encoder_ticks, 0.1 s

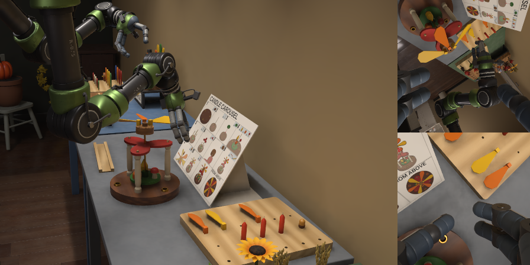R joints -7 -1 113 -8 -83 149, 489 -242 226, -8 -45 -89, -86 -43 29, 20, tips 0 -19 145, 12 18 147, -12 18 147. L joints 12 37 76 86 -99 147, 623 129 449, -31 -72 -62, 49 -68 55, 70, tips 0 44 145, 12 -43 146, -12 -43 146. Torso joints 765. Base. Camera -493 -1123 685, 73 61 -32, 65 -76 3
1963,2041,3331,1962,1102,3748,20,0,-19,145,12,18,147,-12,18,147,2180,2469,2913,3030,920,3720,70,0,44,145,12,-43,146,-12,-43,146,765,0,0,2048

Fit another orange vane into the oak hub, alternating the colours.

2044,2040,3262,1954,1181,3735,20,0,-19,146,12,18,147,-12,19,147,2180,2469,2913,3030,920,3720,70,0,45,145,12,-43,146,-12,-43,146,765,0,0,2048
